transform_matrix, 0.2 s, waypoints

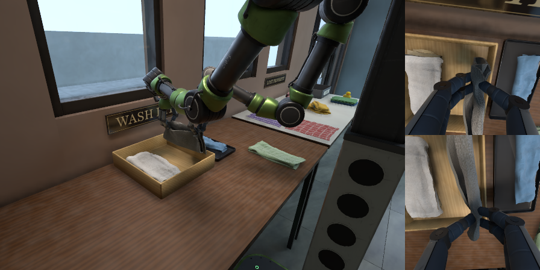R 480 -3 162, 3 0 -100, -1 -100 0, 2, tips 0 -2 144, 12 17 146, -12 17 145. L 649 11 149, 5 0 -100, -1 -100 0, 4, tips 0 18 143, 12 -3 148, -12 -2 146. Base. Camera -102 675 546, 57 -71 -41, -77 -64 4
right matrix: 0.999 -0.010 0.033 0.480 -0.010 -1.000 -0.001 -0.003 0.033 0.001 -0.999 0.162; gripper: 0.002; thumb: 0.000 -0.002 0.144; index: 0.012 0.017 0.146; middle: -0.012 0.017 0.145
left matrix: 0.999 -0.012 0.050 0.649 -0.012 -1.000 -0.001 0.011 0.050 0.000 -0.999 0.149; gripper: 0.004; thumb: 0.000 0.018 0.143; index: 0.012 -0.003 0.148; middle: -0.012 -0.002 0.146
base: 0.000 0.000 0.000

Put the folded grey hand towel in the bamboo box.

right matrix: 0.999 -0.010 0.034 0.481 -0.010 -1.000 0.000 -0.004 0.034 0.000 -0.999 0.146; gripper: 0.000; thumb: 0.000 0.022 0.127; index: 0.012 -0.006 0.136; middle: -0.012 -0.004 0.137
left matrix: 0.999 -0.013 0.052 0.649 -0.013 -1.000 0.000 0.011 0.052 0.000 -0.999 0.132; gripper: 0.000; thumb: 0.000 -0.005 0.132; index: 0.012 0.021 0.133; middle: -0.012 0.018 0.134
